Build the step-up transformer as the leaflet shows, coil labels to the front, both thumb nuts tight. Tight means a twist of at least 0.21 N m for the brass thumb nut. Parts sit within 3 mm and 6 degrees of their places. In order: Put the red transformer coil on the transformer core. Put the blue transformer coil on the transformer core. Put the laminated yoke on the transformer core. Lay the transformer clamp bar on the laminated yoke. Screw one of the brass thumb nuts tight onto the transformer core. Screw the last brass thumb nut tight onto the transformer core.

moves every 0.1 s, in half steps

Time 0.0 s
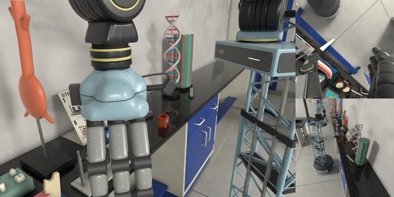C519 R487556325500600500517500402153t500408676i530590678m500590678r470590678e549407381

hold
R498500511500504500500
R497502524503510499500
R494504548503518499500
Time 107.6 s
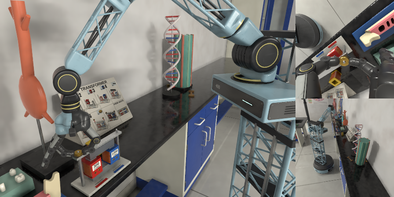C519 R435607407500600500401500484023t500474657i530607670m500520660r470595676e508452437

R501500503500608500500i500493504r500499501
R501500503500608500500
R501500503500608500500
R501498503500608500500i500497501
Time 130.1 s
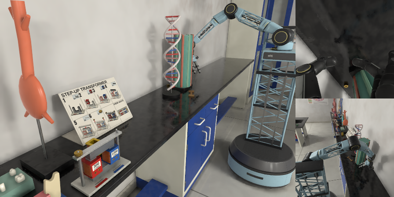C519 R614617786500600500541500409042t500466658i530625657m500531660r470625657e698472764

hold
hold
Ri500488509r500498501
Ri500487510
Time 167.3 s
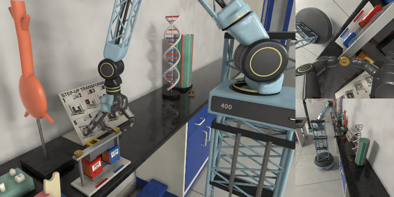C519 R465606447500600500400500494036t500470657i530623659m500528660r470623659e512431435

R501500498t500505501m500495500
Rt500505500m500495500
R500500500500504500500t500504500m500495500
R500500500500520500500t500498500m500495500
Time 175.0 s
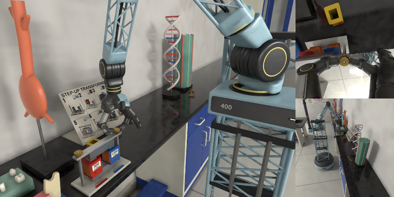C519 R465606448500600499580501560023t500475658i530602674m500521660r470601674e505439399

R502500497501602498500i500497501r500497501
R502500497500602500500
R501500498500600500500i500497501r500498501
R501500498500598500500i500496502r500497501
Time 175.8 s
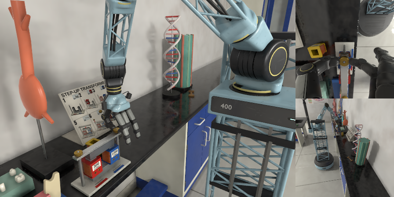C519 R465606447500600500575500434023t500474658i530595677m500520660r470595676e502451379

R500500500
hold
hold
Rt500503499m500494498
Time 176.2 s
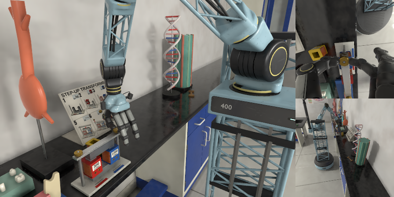C519 R465606447500600500572500430023t500474658i530595677m500520660r470595676e502451378

R500500500500498500500t500500501m500499500
R500500500500492500500t500499500m500501500
R500500500500484500500
R500500500500462500500t500499499m500501499
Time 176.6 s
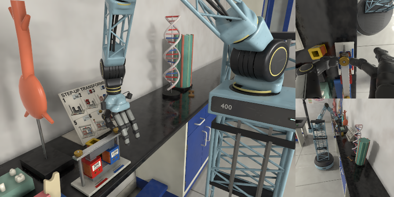C519 R465606447500600500576500434026t500473658i530595677m500522660r470595676e502451379

R500500500500440500500t500499500
R502500501500420500500t500494500i500502499m500505499r500502499
R499498502500410500500t500494501i500516491m500507500r500515492
R500498500500404500500t500495500i500517491r500520489
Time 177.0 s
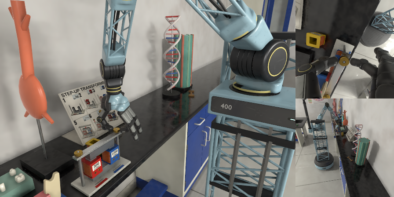C519 R465606448500600500598500480034t500469658i530599675m500526660r470599674e503446386

R500498500500402500500t500499500i500516490m500503501r500519488
R502500501500402500500t500502499i500515489r500515489
R500500500500400500500t500502500i500512491r500510492
R500500500500398500500i500510492m500499500r500507494
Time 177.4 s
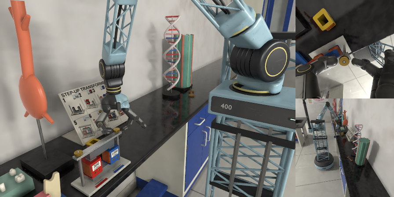C519 R465606448500600500587499549037t500469657i530620661m500529660r470621660e505441396

R500498500499394502500
R500498500499392502500
R499498502500390500500
R500500500500390500500
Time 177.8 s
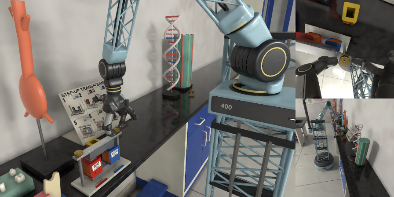C519 R465606448500600500529500596036t500469658i530624657m500528660r470624657e507436408

R498500499500388500500
R500500500500388500500
R500498500500386500500
R501498498500386500500
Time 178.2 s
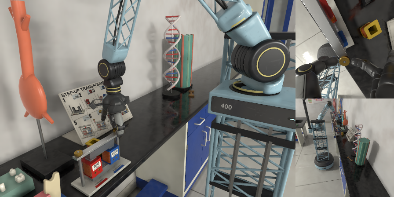C519 R465606447500600500451500587036t500469658i530624657m500528660r470624657e509433420

R500498500500388500500
R500500500500388500500
R498500499500388500500
R501500498500394500500
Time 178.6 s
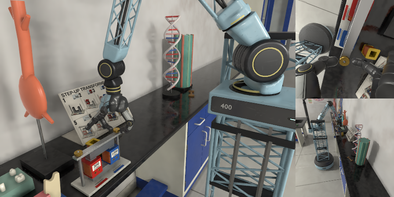C519 R465606447500600500403500524036t500469658i530624657m500528660r470624657e511432430

R501500498500432500500
hold
R500500500
hold
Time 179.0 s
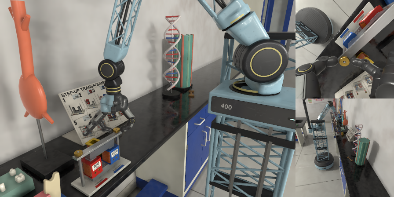C519 R465606447500600500400500494036t500469658i530624657m500528660r470624657e512432434

Rt500501500m500498500
Rt500505500m500495500
Rm500495500
Rm500495500
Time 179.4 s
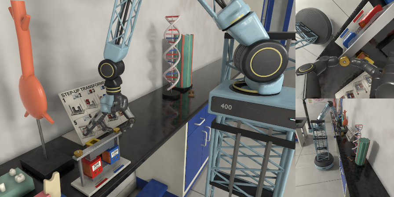C519 R465606447500600500400500494029t500472658i530624657m500525660r470624657e512432434

R500500500500504500500t500503500m500495500
R500500500500520500500t500503500m500495500
R500500500500542500500t500500499m500497498
R502500501498574499500t500502497i500496503m500494496r500495504
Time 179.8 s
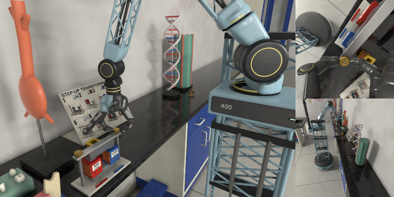C519 R465606447500600500400500509025t500474658i530624657m500522661r470624657e512432432

R502500501498602499500t500505496i500493506m500490494r500493506
R502500501500616500500i500493506m500489495r500492506
R502498501500618500500t500506498i500492506m500488495r500492506
R503498499500618500500t500506498i500492506r500492506
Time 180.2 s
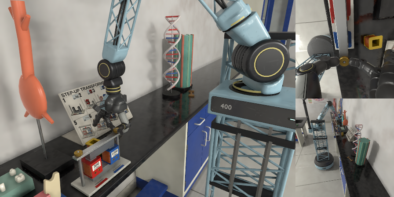C519 R465606448500600500434500575023t500474657i530617664m500521660r470616664e509433423

R503500499500618500500i500492506r500492505
R503500499500618500500i500492505r500492505
R503498499500616500500i500492505r500492505e490514444
R503500499500614500500r500492505
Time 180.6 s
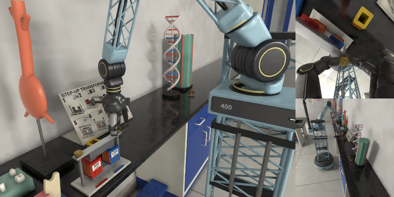C519 R465606448500600499513501599023t500475657i530606671m500520660r470606670e507435411

R503500499501614498500i500493504r500492505
R501500498501610498500r500492504
R501500498500608500500
R501500498500606500500
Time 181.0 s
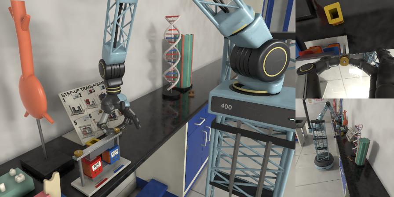C519 R465606448500600499580500560023t500475657i530600674m500520660r470597675e505440399

R501500498500604500500i500498501r500498501
R501500498501602498500
R501500498501600498500
R501500498500598500500
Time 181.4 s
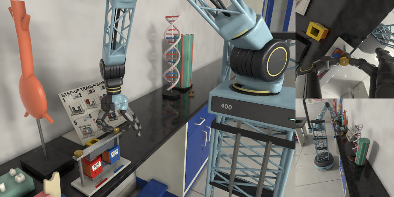C519 R465606448500600499600500492023t500475657i530599675m500520660r470595676e503446387

R499500497502596501500
R500500500500594500500
R498500499501574498500
R500500500500538500500
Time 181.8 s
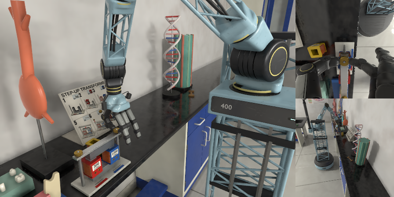C519 R465606447500600500575500434023t500475657i530599675m500520660r470595676e502451379

hold
R500500500500500500500
hold
hold
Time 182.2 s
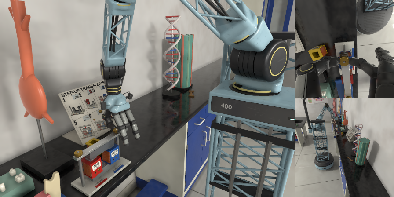C519 R465606447500600500572500430023t500475657i530599675m500520660r470595676e502452378

hold
Rt500503499m500494498
R500500500500498500500t500499500m500499500
R500500500500492500500m500501500
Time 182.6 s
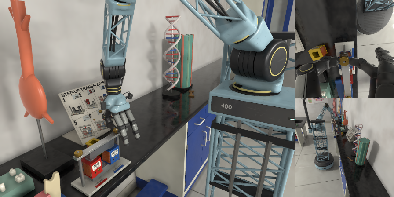C519 R465606447500600500572500431024t500474657i530599675m500521660r470595676e502451378

R500500500500484500500t500499500
R500500500500462500500t500499500m500501500
R500500500500440500500t500499500
R502500501500420500500t500495501i500502499m500505500r500502499
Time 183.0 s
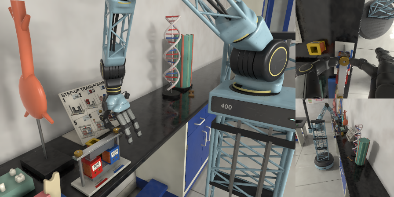C519 R465606447500600500587500451027t500472657i530599675m500522660r470595676e502449382

R501500503500410500500t500494501i500514492m500507500r500515492
R500500500500406500500t500495500i500516490m500507499r500519489
R500498500500404500500t500499500i500514491m500503500r500522486
R500498500500400500500t500501500i500510492r500516489
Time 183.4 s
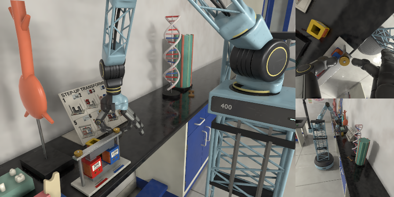C519 R465606448500600500599500515039t500468658i530613666m500529660r470613666e504444391

R500498500500398500500t500502500i500510492m500499500r500510492
R499500502500398500500i500505496
R499500502499396502500r500504496
R500500500499394502500i500505496
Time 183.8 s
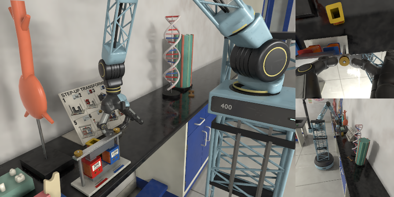C519 R465606448500600500563500577036t500469658i530621660m500529660r470621660e505439402

R500498500500390500500
R500498500500388500500r500503497
R498498499500386500500i500502498
R500500500500388500500
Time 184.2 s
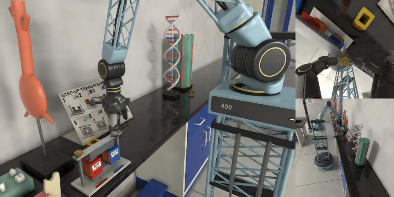C519 R465606448500600500489500599036t500469658i530623659m500529660r470621661e508435414

R500500500500388500500r500503497
R501500498500388500500i500503497
R500498500500386500500
R501500498500386500500r500503497
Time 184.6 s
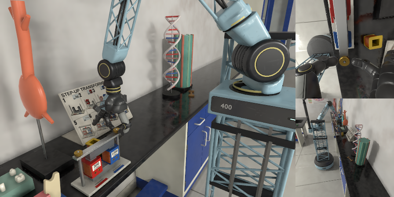C519 R465606447500600501420500560036t500469658i530622659m500529660r470619662e510433424

R498500499500388500500
R500500500498396499500r500503497
R500498500498432499500r500503497
Rr500503497
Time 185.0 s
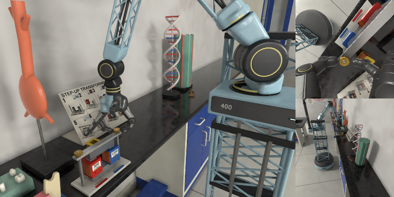C519 R465606447500600500400500495036t500469658i530622659m500529660r470617664e511432434

R501500498500498500500
R501500498r500505496
Rt500502500i500503498m500498500r500509492
Rt500505500m500495500
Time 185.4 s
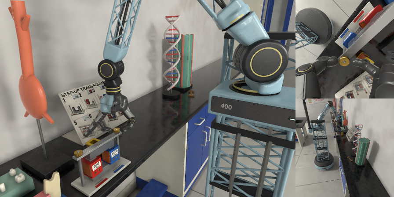C519 R465606447500600500400500494036t500470658i530623659m500528660r470619662e512432434

hold
Rt500504500m500495500
R500500500500504500500t500503500m500495500
R500500500500520500500t500498500m500495500
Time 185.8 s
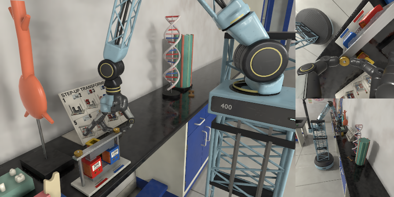C519 R465606447500600500400500495026t500474658i530624657m500523660r470620661e512432434

R500500500500542500500t500499500m500499500
R500500500500576500500t500502499i500497502m500496498r500503497
R503500499500602500500t500506497i500493506m500492496r500499501
R503500499500616500500t500507496i500492506m500489494r500495504
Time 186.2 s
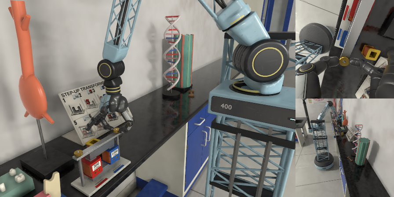C519 R465606447500600500409500542025t500474658i530622659m500522660r470619662e510432428

R502500501500618500500t500506497i500492506r500493505
R502500501500618500500t500507498i500492506m500488495r500493505
R503500499500618500500i500492505r500493505
R503500499500618500500i500492505r500492505
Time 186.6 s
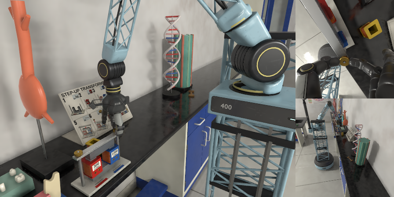C519 R465606448500600500471500596023t500475658i530612667m500521660r470611668e508434416

R503500499500616500500t500506497i500492505
R503500499500614500500i500493504r500495503
R503500499500612500500i500493504r500495503
R503500499501608498500i500493504
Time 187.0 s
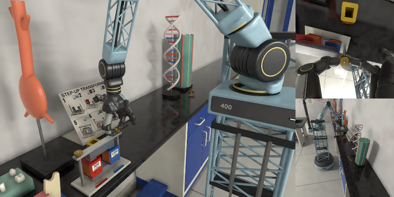C519 R465606448500600499551501586023t500475658i530603672m500521660r470604673e506438404

R503500499501604498500
R501500498500602500500i500494503
R501500498502600501500
R501500498500598500500
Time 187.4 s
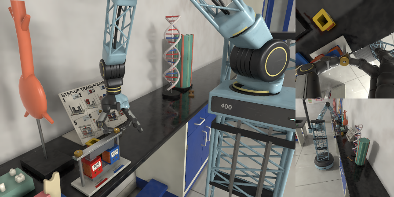C519 R465606448500600499595500530023t500475658i530596675m500521660r470601674e504443393

R501502498501598498500
R501500498500598500500
R501500498500596500500
R501500498500594500500
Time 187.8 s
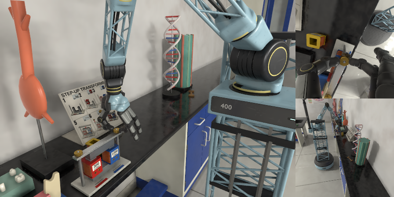C519 R465606448500600500592500462023t500475657i530595676m500521660r470601674e502449383

R498500499501580498500
R500500500500546500500
R500500500500516500500
hold
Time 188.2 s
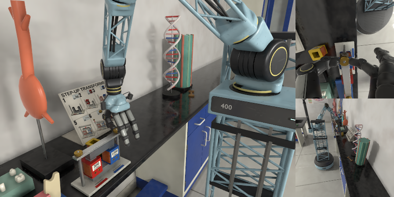C519 R465606447500600500572500430023t500475657i530595676m500521660r470601674e502452378

hold
Rt500504499m500493497
R500500500500496500500t500501500m500499500
R500500500500492500500t500499500m500501500
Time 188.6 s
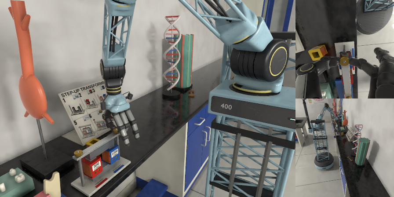C519 R465606447500600500572500431024t500474658i530595676m500521660r470601674e502452378

R500500500500484500500
R500500500500462500500t500499500
R502500501502440501500t500499500m500501500
R502500501502420501500t500495500m500504500
